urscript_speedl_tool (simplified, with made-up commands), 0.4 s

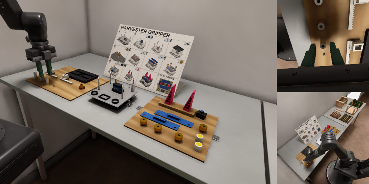R -406 343 759, 0 100 0, 51 0 86, 30. Base. Camera 399, 3 47 88, 100 -7 0

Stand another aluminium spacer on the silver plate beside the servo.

speedl(in_tool([0.000, 0.001, 0.054, 0.00, 0.00, 0.00]), a=5)
rq_move(186)
set_base([0.000, 0.000, 0.000])
